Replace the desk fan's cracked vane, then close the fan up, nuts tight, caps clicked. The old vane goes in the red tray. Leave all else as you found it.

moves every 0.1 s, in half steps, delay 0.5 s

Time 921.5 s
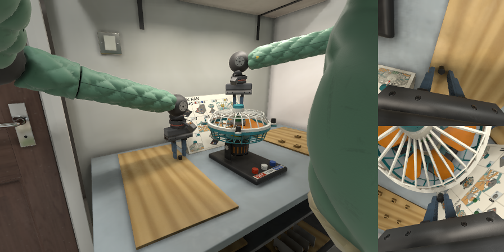C515 R554541449500600500403500525015e672461407 L487582422500600500414500450032e402485338

hold
hold
hold
hold
hold
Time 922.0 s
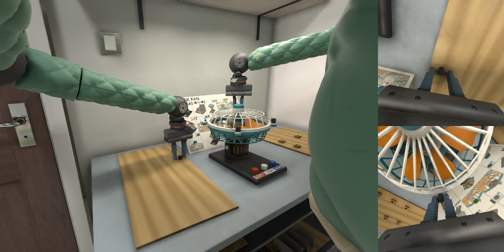C515 R554542449500600500403500525015e671462407 L487582423500600500414500450032e402485338

hold
R501504498500500500511
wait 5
R499490497
R499480497
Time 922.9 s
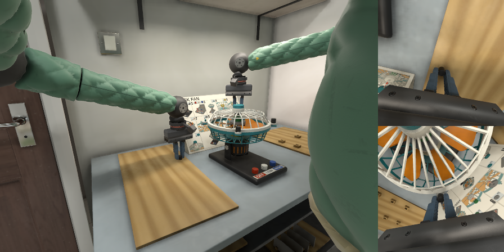C515 R554542449500600500403500525015e671462407 L487582423500600500414500450016e402485338

R499474497
R499474497
R499480497
L499498497
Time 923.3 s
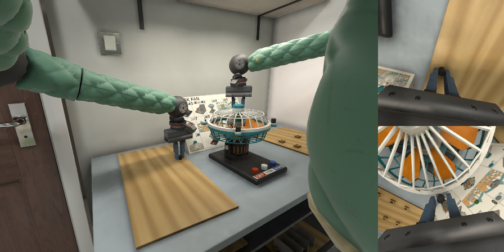C515 R554543450500600500403500525026e671462407 L487582423500600500414500450016e402485338

R499496497
R499498497500500500474
hold
hold
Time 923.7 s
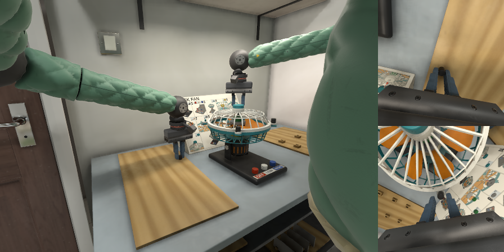C515 R554538450500600500403500525026e672460407 L487582423500600500414500450016e402485338

hold
hold
R499496497
R499498497
R499504497
